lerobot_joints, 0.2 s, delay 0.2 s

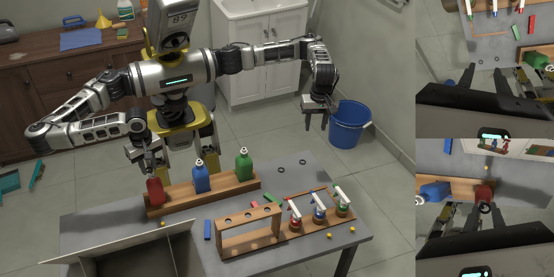R joints 88 52 -81 134 -86 96 -116, 309 -165 227, 0 0 -100, 31 -95 0, 26. L joints 107 82 -93 107 96 -102 6, 370 410 281, 0 0 -100, -34 -94 0, 42. Torso joints 416. Base. Camera 1184 -170 1101, -72 18 -67, 29 95 -6
{"right_j1.pos": 87.5, "right_j2.pos": 52.3, "right_j3.pos": -81.2, "right_j4.pos": 134.0, "right_j5.pos": -86.4, "right_j6.pos": 95.9, "right_j7.pos": -116.0, "right_grip.pos": 24, "left_j1.pos": 106.5, "left_j2.pos": 82.1, "left_j3.pos": -92.8, "left_j4.pos": 107.4, "left_j5.pos": 96.1, "left_j6.pos": -102.3, "left_j7.pos": 6.2, "left_grip.pos": 39, "t1.pos": 416.1, "forward.pos": 0.0, "left.pos": 0.0, "turn_left.pos": 0.0}

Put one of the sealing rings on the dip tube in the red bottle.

{"right_j1.pos": 86.3, "right_j2.pos": 50.3, "right_j3.pos": -82.3, "right_j4.pos": 134.6, "right_j5.pos": -88.4, "right_j6.pos": 95.1, "right_j7.pos": -115.6, "right_grip.pos": 21, "left_j1.pos": 106.5, "left_j2.pos": 82.1, "left_j3.pos": -92.8, "left_j4.pos": 107.4, "left_j5.pos": 96.1, "left_j6.pos": -102.3, "left_j7.pos": 6.1, "left_grip.pos": 39, "t1.pos": 416.1, "forward.pos": -0.2, "left.pos": 0.0, "turn_left.pos": 0.0}
